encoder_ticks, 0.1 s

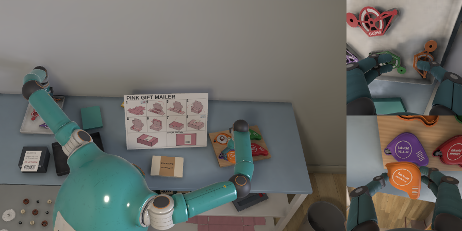R joints 98 56 -71 72 -91 88 -110, 610 -238 82, 1 -1 -100, 85 -53 2, 66, tips 0 -41 145, 12 39 147, -12 44 147. L joints 70 112 -105 64 -40 62 -12, 235 744 22, -7 -7 -100, 79 61 -10, 46, tips 0 33 129, 12 -30 131, -12 -31 131. Torso joints 424. Base. Camera -367 -605 1652, 49 38 -79, 64 -76 3
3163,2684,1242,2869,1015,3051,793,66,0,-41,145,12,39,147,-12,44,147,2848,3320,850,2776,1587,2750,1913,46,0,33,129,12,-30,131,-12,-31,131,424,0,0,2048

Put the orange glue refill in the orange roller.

3163,2684,1242,2869,1015,3051,793,51,0,-29,144,12,29,146,-12,35,147,2846,3316,849,2775,1590,2746,1912,46,0,32,129,12,-30,131,-12,-30,131,424,0,0,2048
